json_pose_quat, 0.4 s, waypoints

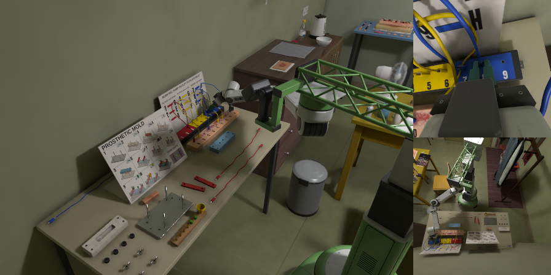R 1097 -102 59, 63 17 -76, 27 -96 1, 11. Base. Camera -275 1103 1086, 63 -53 -57, -65 -76 -1
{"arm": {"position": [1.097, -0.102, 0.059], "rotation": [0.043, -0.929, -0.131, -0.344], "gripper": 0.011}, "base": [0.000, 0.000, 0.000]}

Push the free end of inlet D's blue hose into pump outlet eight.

{"arm": {"position": [1.093, -0.103, 0.032], "rotation": [0.043, -0.937, -0.129, -0.321], "gripper": 0.000}}
